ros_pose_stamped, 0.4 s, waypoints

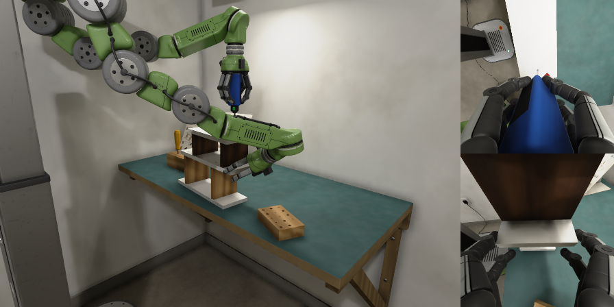R 507 -268 144, 8 79 -60, 100 -10 0, 117, tips 18 -68 145, 18 66 145, -18 49 147, -18 -47 147. L 511 -219 396, -2 -2 -100, 97 -23 -2, 15, tips 21 14 144, 18 -17 146, -18 -18 145, -18 18 145. Base. Camera -224 -945 503, 67 68 -28, 71 -70 0
right_pose: {position: {x: 0.5075, y: -0.2675, z: 0.1442}, orientation: {x: -0.663, y: -0.601, z: -0.330, w: 0.300}}
right_gripper: {position: 0.1174}
right_thumb: {thumb_x: 0.0185, thumb_y: -0.0677, thumb_z: 0.1448}
right_index: {index_x: 0.0184, index_y: 0.0657, index_z: 0.1451}
right_middle: {middle_x: -0.0184, middle_y: 0.0488, middle_z: 0.1470}
right_ring: {ring_x: -0.0184, ring_y: -0.0469, ring_z: 0.1468}
left_pose: {position: {x: 0.5112, y: -0.2187, z: 0.3958}, orientation: {x: 0.784, y: 0.621, z: -0.014, w: 0.001}}
left_gripper: {position: 0.0153}
left_thumb: {thumb_x: 0.0208, thumb_y: 0.0145, thumb_z: 0.1444}
left_index: {index_x: 0.0184, index_y: -0.0169, index_z: 0.1456}
left_middle: {middle_x: -0.0184, middle_y: -0.0179, middle_z: 0.1454}
left_ring: {ring_x: -0.0184, ring_y: 0.0185, ring_z: 0.1453}
base: {forward: 0.0000, left: 0.0000, turn_left: 0.000}

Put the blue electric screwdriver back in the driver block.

right_pose: {position: {x: 0.5066, y: -0.2682, z: 0.1447}, orientation: {x: -0.663, y: -0.601, z: -0.330, w: 0.300}}
right_gripper: {position: 0.1261}
right_thumb: {thumb_x: 0.0184, thumb_y: -0.0721, thumb_z: 0.1445}
right_index: {index_x: 0.0184, index_y: 0.0719, index_z: 0.1450}
right_middle: {middle_x: -0.0184, middle_y: 0.0581, middle_z: 0.1471}
right_ring: {ring_x: -0.0184, ring_y: -0.0562, ring_z: 0.1468}
left_pose: {position: {x: 0.5239, y: -0.2084, z: 0.4149}, orientation: {x: 0.794, y: 0.608, z: -0.009, w: -0.002}}
left_gripper: {position: 0.0006}
left_thumb: {thumb_x: 0.0189, thumb_y: -0.0181, thumb_z: 0.1239}
left_index: {index_x: 0.0174, index_y: 0.0303, index_z: 0.1116}
left_middle: {middle_x: -0.0194, middle_y: 0.0296, middle_z: 0.1115}
left_ring: {ring_x: -0.0194, ring_y: -0.0284, ring_z: 0.1123}
base: {forward: 0.0000, left: 0.0001, turn_left: 0.001}
